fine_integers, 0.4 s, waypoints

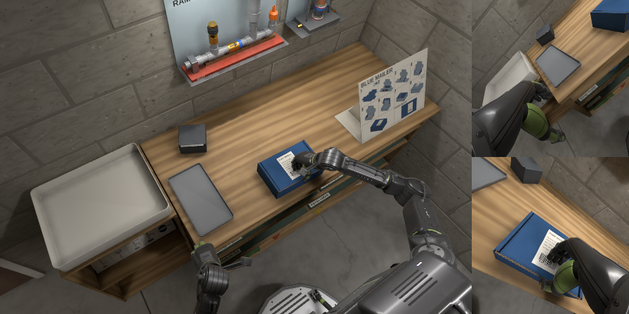R 533 -248 871, -11 7 -99, 99 -5 -12, 43, tips 15 18 124, 21 75 125, 4 76 125, -12 77 121, -27 79 109. L 415 235 914, -6 1 -100, -98 16 6, 83, tips 15 2 125, 21 -96 125, 4 -95 125, -12 -96 121, -28 -97 106. Base. Camera 178 298 1990, 43 -28 -86, -54 -84 0
53255,-24792,87062,-21914,-20682,562,4278,1529,1770,12432,2083,7538,12527,373,7558,12451,-1206,7670,12133,-2717,7889,10940,41472,23480,91416,20056,-23696,-673,8256,1460,189,12456,2122,-9611,12521,434,-9521,12511,-1234,-9648,12132,-2792,-9721,10602,0,0,0

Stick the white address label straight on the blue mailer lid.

52544,-24545,87650,-21754,-20716,802,5108,1529,1370,12432,2085,8083,12531,476,8081,12560,-1206,7970,12133,-2717,8189,10940,41533,23444,91403,20050,-23693,-671,8241,1463,217,12452,2149,-9531,12554,439,-9542,12511,-1237,-9568,12163,-2817,-9735,10636,-2,7,-1
